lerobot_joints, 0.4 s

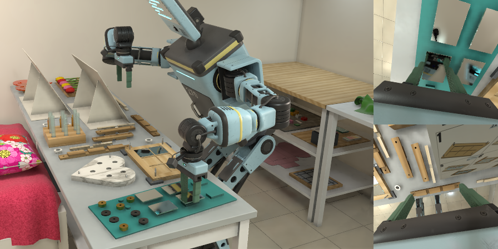R joints 121 39 -59 124 -75 115 -93, 397 -170 213, 0 0 -100, 0 -100 0, 110. L joints 111 83 -82 88 88 -86 11, 458 583 38, 0 0 -100, 10 -100 0, 55. Torso joints 307. Base. Camera 1070 1692 727, -44 -83 -34, -89 46 3
{"right_j1.pos": 121.0, "right_j2.pos": 39.5, "right_j3.pos": -59.3, "right_j4.pos": 123.7, "right_j5.pos": -74.6, "right_j6.pos": 115.0, "right_j7.pos": -92.9, "right_grip.pos": 100, "left_j1.pos": 110.9, "left_j2.pos": 83.1, "left_j3.pos": -81.6, "left_j4.pos": 88.2, "left_j5.pos": 88.3, "left_j6.pos": -85.7, "left_j7.pos": 10.7, "left_grip.pos": 50, "t1.pos": 306.7, "forward.pos": 0.0, "left.pos": 0.0, "turn_left.pos": 0.0}

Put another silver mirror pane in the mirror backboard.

{"right_j1.pos": 120.9, "right_j2.pos": 39.5, "right_j3.pos": -59.3, "right_j4.pos": 123.7, "right_j5.pos": -74.6, "right_j6.pos": 115.0, "right_j7.pos": -93.0, "right_grip.pos": 100, "left_j1.pos": 113.8, "left_j2.pos": 83.1, "left_j3.pos": -76.9, "left_j4.pos": 94.9, "left_j5.pos": 88.8, "left_j6.pos": -93.5, "left_j7.pos": 2.4, "left_grip.pos": 41, "t1.pos": 306.7, "forward.pos": -0.1, "left.pos": -0.1, "turn_left.pos": 0.0}
